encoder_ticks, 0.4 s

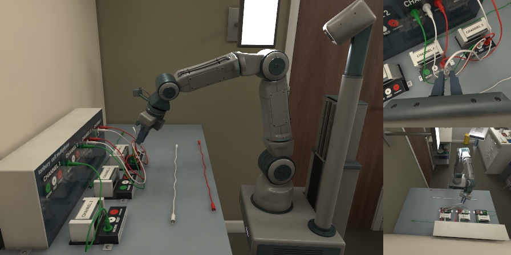R joints -9 5 4 103 -20 50 40, 563 61 181, 45 -15 -88, -29 -96 1, 11. Torso joints 369. Base. Camera 344 945 530, 4 -95 -32, -100 -5 2
1945,2100,2098,3216,1826,2612,2503,11,369,0,0,2048

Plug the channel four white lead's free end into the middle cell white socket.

1809,2194,2091,3252,1507,2577,2998,0,369,0,0,2048
